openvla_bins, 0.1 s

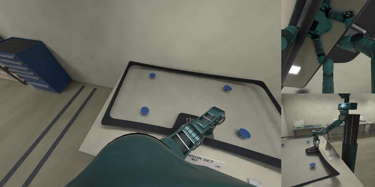R 443 283 733, 5 45 89, 24 -87 42, 57, tips 0 -57 152, 23 13 148, -23 13 148. Base. Camera 900, 0 -61 -79

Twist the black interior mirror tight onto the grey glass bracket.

128 128 128 128 128 128 73 128 128 128 128 128 128 128 128 128 128 128 128
